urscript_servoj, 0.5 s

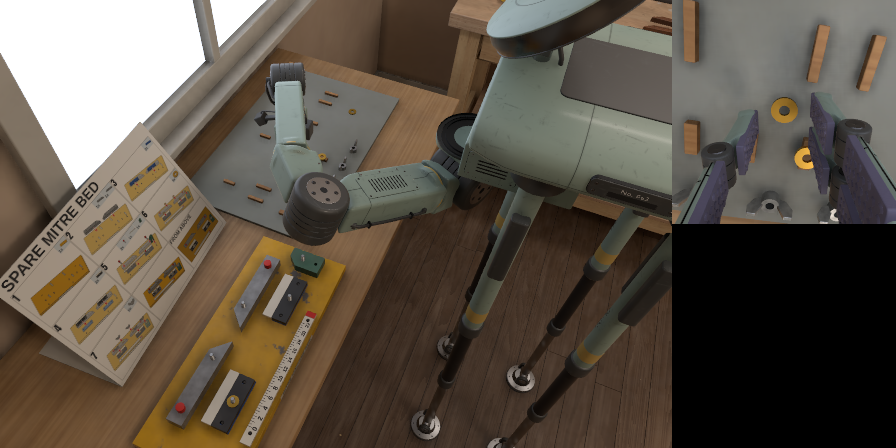R joints -62 108 83 123 71 86 -70, 620 -14 50, 0 0 -100, 15 -99 0, 36. Torso joints 597. Base. Camera 160 802 1007, 24 -57 -79, -92 -40 1
servoj([-1.0826, 1.8770, 1.4471, 2.1421, 1.2470, 1.5071, -1.2146])
rq_move(177)
set_torso([0.597])
set_base([0.000, 0.000, 0.0000])

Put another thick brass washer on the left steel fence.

servoj([-1.0815, 1.8643, 1.4749, 2.1538, 1.2737, 1.4870, -1.2291])
set_base([0.000, 0.000, -0.0001])
